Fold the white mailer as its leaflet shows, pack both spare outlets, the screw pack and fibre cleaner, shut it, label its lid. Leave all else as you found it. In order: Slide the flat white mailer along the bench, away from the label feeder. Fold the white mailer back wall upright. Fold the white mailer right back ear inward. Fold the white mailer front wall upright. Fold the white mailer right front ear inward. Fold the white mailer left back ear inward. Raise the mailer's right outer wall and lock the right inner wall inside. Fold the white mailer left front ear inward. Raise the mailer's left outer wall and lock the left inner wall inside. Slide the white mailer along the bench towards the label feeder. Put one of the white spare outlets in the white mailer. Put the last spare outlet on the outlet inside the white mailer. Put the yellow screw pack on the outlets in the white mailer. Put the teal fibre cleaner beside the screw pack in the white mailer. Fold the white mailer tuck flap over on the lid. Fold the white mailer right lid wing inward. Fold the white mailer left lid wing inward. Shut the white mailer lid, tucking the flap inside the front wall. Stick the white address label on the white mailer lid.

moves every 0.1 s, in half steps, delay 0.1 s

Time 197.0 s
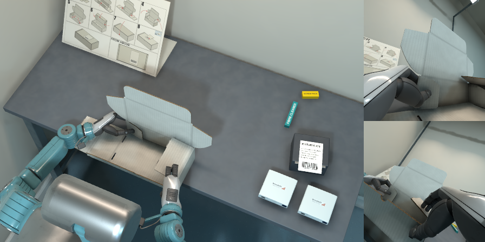C558 R481893438490573568522435573055t517507626i521576625m504577625e511905329 L449905491591535477460553425000t520453620i516438625m504444624e361892424

hold
R500502500
hold
R502502499
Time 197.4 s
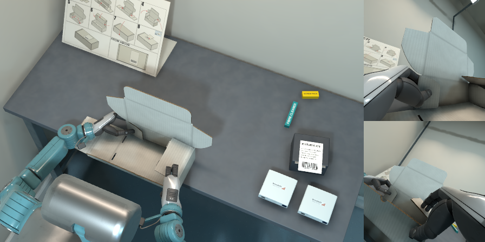C558 R482893438490573568522435573054t516507625i521575625m504577625e511905328 L449905491591535477461553425000t522454620i519438626m504444624e361892424

R508506498 L504500498503504501500
R514508496 L502500499503506501500
R511508499504500498500t499505500i500495500m500494500
R506506504507498497500 L500500500501504502500
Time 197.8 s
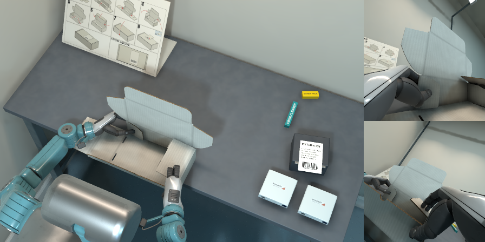C558 R483893437490572568522435572054t516507625i521575625m504577625e512905327 L450905491590536475459553426000t522454620i519438626m504445624e362892425

R504506505508496494500 L502498499501506502500
R504506505508496494500i500498499 L503500501501506502500
R505506506509496496500m500498499 Lm500502499
R503504507509496496500
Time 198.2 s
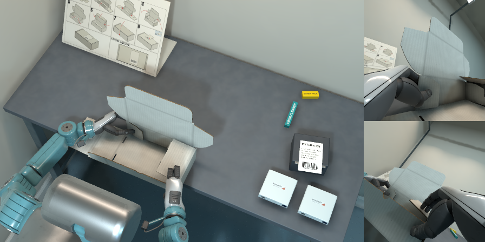C558 R484893438491568573517429568046t516511625i521571625m504573625e513905325 L450905491589537473456553427000t522454620i519438626m504445624e362891427

hold
Rt500505499i500495500m500495500
hold
Rt500505499m500494500
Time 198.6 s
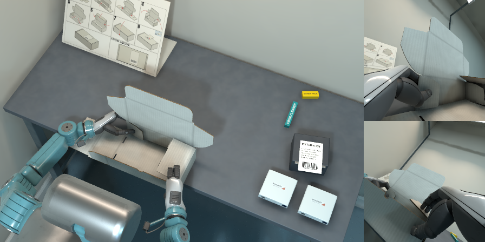C558 R484893439491565575515426566043t516512625i521569625m504571625e513905324 L450905491589537473456553427000t522454620i519438626m504445624e362891427

Ri500496500
hold
hold
hold
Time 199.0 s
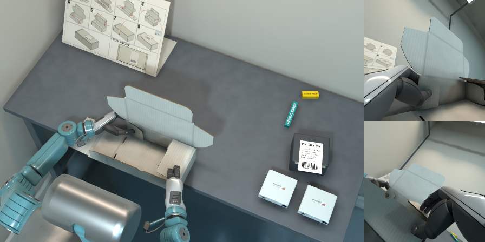C558 R484893439491565575515426566039t516514624i521566625m504570626e513905324 L450905491589537473456553427000t522454620i519438626m504445624e362891427

hold
R501504502492492497500i500500499m500497499 L499500498
R502504504485482496500t499504500i500503500m500500499
R502504505482476495500t499505501i500507501m500503500 L501500497
